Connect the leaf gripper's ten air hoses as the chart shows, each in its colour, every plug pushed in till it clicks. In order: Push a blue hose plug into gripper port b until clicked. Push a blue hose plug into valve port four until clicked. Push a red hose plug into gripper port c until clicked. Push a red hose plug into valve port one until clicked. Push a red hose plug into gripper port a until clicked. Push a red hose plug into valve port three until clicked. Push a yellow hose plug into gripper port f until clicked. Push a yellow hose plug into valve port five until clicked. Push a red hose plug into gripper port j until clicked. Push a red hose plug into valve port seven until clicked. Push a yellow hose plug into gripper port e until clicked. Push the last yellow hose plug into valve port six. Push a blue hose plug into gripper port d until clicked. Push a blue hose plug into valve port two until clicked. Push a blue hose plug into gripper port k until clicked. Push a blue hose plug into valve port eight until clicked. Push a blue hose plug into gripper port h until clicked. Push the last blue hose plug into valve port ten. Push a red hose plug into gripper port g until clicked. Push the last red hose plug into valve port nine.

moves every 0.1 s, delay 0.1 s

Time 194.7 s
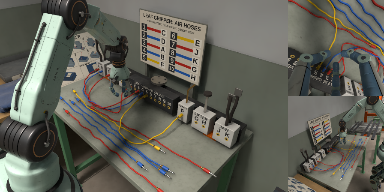C533 R475656496503600502424501565030t500477647i519511647m480511646e445546428

hold
hold
B500498500
B500492500
B500483500
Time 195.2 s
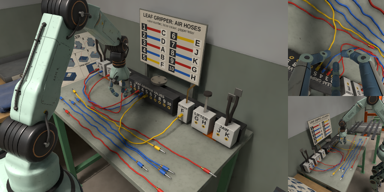C533 R475656496502600502424500565030t500477647i519511647m480511646e446545428

B499476500
B499472500
B499474499
B500479499
B500487500
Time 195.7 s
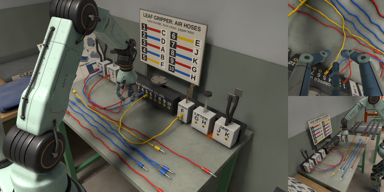C533 R484656485501600502424500565030t500477647i519511647m480511646e454545419

hold
hold
hold
hold
hold
